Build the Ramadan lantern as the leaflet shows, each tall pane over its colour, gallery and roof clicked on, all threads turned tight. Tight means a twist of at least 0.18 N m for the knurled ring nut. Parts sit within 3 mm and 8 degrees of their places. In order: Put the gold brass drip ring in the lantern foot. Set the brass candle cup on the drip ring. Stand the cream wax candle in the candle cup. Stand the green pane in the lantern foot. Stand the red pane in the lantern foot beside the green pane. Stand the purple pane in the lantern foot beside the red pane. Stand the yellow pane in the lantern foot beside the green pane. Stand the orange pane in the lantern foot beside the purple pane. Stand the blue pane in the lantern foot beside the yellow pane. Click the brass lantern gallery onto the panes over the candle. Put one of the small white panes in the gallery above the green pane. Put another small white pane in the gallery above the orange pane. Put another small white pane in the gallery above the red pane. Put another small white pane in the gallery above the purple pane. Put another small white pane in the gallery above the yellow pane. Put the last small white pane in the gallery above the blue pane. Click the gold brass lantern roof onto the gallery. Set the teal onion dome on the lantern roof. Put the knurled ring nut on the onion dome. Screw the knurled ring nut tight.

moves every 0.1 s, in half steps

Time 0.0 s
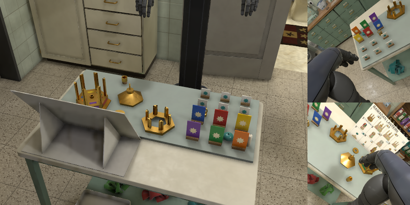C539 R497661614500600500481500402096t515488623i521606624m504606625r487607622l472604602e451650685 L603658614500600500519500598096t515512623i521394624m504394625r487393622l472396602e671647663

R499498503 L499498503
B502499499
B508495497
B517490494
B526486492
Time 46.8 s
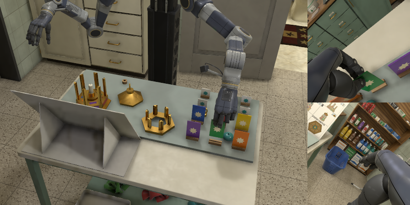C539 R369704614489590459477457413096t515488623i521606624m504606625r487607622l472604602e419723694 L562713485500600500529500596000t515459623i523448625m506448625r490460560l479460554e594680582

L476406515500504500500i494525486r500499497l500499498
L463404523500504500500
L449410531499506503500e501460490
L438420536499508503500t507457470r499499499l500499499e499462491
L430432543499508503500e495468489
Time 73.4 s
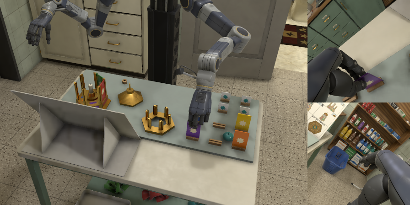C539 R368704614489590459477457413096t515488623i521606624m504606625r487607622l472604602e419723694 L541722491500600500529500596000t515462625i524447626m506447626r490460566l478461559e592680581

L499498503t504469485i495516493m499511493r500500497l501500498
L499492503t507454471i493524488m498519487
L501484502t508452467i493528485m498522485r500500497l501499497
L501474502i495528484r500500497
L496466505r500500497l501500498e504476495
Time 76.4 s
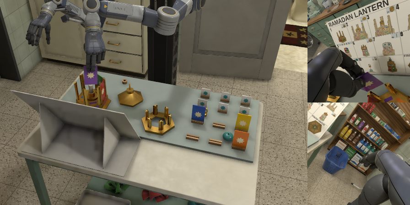C539 R368704614489590459477457413096t515488623i521606624m504606625r487607622l472604602e419723694 L440686532491599489475508596000t515459624i523448626m506447624r490457556l478458551e516653570

hold
hold
hold
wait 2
L506498499
hold
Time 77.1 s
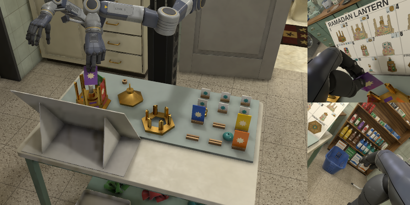C539 R368704614489590459477457413096t515488623i521606624m504606625r487607622l472604602e419723694 L440687532491599489475508596000t515459624i523448626m506447624r490457556l478458551e516654569

hold
hold
L502502503501498502500
L504504502500494504500
L504506502501494506500
L504506500501494506500
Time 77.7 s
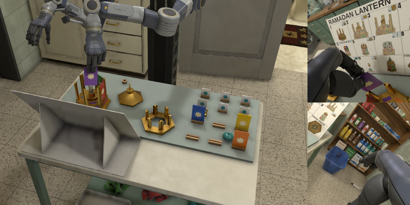C539 R368704614489590459477457413096t515488623i521606624m504606625r487607622l472604602e419723694 L440688532488599489472507596000t515459624i523448626m506447624r490457556l478458551e516655569

L503504501501496506500
L503504501
L504506502
L504508502500498500500
L503506501
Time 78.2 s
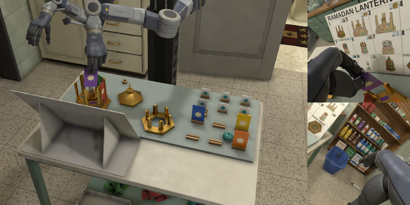C539 R368704614489590459477457413096t515488623i521606624m504606625r487607622l472604602e419723694 L440690532486599490470505595000t515459624i523448626m506447624r490457556l478458551e516656569

L503506501
L507504503
L509504504
L503504501501500494500
L496506498503500489500
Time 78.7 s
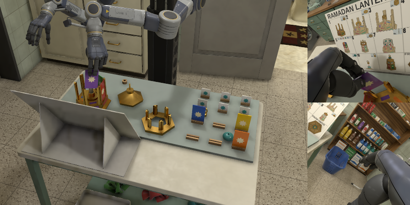C539 R368704614489590459477457413096t515488623i521606624m504606625r487607622l472604602e419723694 L441691532488599490469506595000t515459624i523448626m506447624r490457556l478458551e516657569

L492508498504500488500
L493510500504500488500
L496506500502500492500
hold
hold
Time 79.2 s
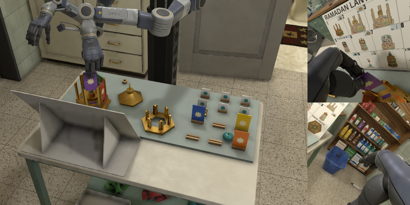C539 R368704614489590459477457413096t515488623i521606624m504606625r487607622l472604602e419723694 L439693532496600493470506595000t515459624i523448626m506447624r490457556l478458551e510656572

hold
L501510502499500498500
L498524501501500497500
L498536501
L501542502e498518501
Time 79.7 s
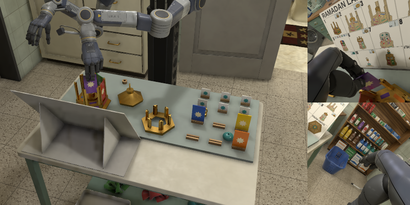C539 R368704614489590459477457413096t515488623i521606624m504606625r487607622l472604602e419723694 L438698532498600493470506595000t515459624i523448626m506447624r490457556l478458551e509658573

L504546502e500520500
L504546502e500520500
L504542502t508454468i493525486
L503534501
L503524501
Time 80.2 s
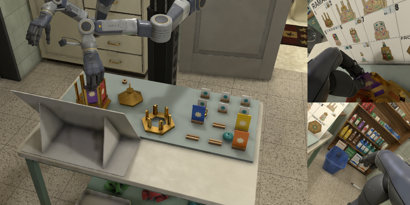C539 R368704614489590459477457413096t515488623i521606624m504606625r487607622l472604602e419723694 L438710532498600493470506595000t515459624i524448626m506447624r490457556l478458551e510664573

L504514502
L504508502
L503506501t505463479i494519491m499518489
L503504501t501486495i498507497m499506497
Lt500501500i499499500m500499500
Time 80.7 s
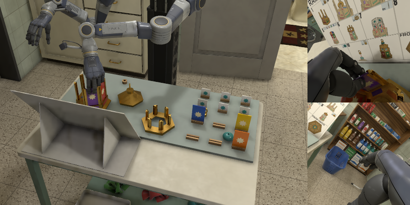C539 R368704614489590459477457413096t515488623i521606624m504606625r487607622l472604602e419723694 L438713532498600493470506595000t515460624i525448626m505447625r490457556l478458551e510665573

L502500503t500502500i500498500m501498500
Lt500503500i500497500m501497500
Lt500503499i500496499m500496499
Lt500510500i500488500m500489500r500502504l500502504
L503498501t501508500i499490499m500492500l500501503
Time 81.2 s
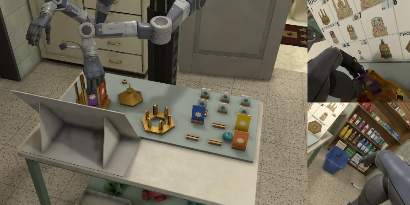C539 R368704614489590459477457413096t515488623i521606624m504606625r487607622l472604602e419723694 L438713532498600493470506595009t514465624i524441625m506440624r490458556l478459551e510665573

Li499494500m500496501r500502507l501502505
Ll501501503
L503494501r500500504
L504486502r500500502l500500502
L504472502r500500502
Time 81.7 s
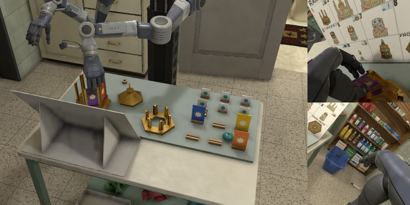C539 R368704614489590459477457413096t515488623i521606624m504606625r487607622l472604602e419723694 L438712532498600493470506595020t515471624i523435625m506436625r490460564l478461557e510665573

L503458501i500502500m500501500r500500502l500500503
L516454499500502500500t500497499m500502499
L536460497500504500500t500500501i500501500m500501500
L564470489502508499500t500497499i500502499m500502499e567484468
L591476484502510499500t501490497i499506498m500505498r500500498l501500498
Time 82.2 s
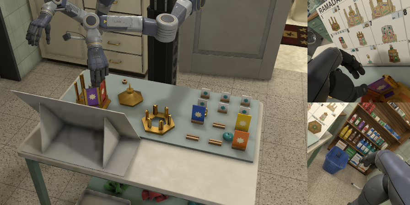C539 R368704614489590459477457413096t515488623i521606624m504606625r487607622l472604602e419723694 L445702531498600493473506596017t515470624i523437625m506438625r490460566l478461560e518660568

L608484481502512499500t499500500i500499500m500499500r500500501l501500500
L612490483502512499500t499503501r500500501
L612494483502512499500r500500501e615508485
L611496481502512499500m500499501e615504495
L612498480503512501500e614506505
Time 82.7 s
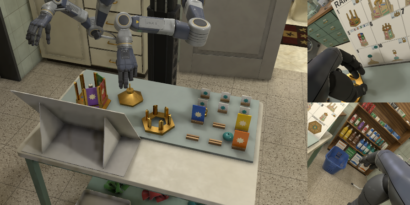C539 R368704614489590459477457413096t515488623i521606624m504606625r487607622l472604602e419722693 L475699525498600494484505599017t515469624i523437625m506437625r490460566l479461559e550662562

L613500482503512501500e613510515
L613500482502512499500e609512524
L611502481502512499500e605514534
L611502481502512499500e601512541
L611502481502512499500e596512549
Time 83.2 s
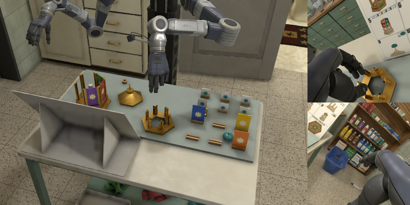C539 R368704614489590459477457413096t515488623i521606624m504606625r487607622l472604602e419723694 L505700519498600496496504600017t515469624i523437625m506437625r490460566l479461559e580665569

L612504483502512499500e587516554
L611506481502512499500e578518558
L611506481502512499500e570518560
L611506481502512499500e560516559
L611508481502512499500e552514557
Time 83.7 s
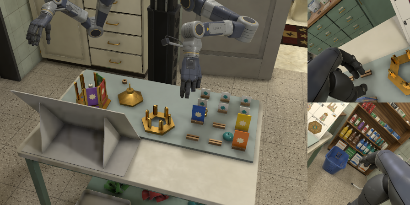C539 R369704614489590459477457413096t515488623i521606624m504606625r487607622l472604602e419723694 L535702513498600498508502600017t515469624i523437625m506437625r490460566l479461559e601670585

L611508481499512498500e542512554
L610510484499512498500e537512552
L610510484502514499500e529508543
L611512481502514499500e520512537
L609512482500512500500e514510527
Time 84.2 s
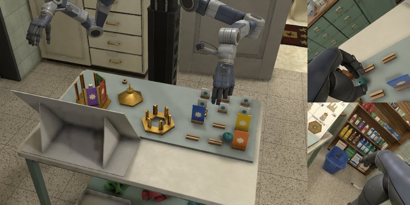C539 R369704614489590459477457413096t515488623i521606624m504606625r487607622l472604602e419723694 L565705507499600499520501598017t515469624i523437625m506437625r490460566l479461559e611673598

L604516483499512498500
L598516484501512497500
L581516487501510497500
L563518492499506498500
L539518495499504498500
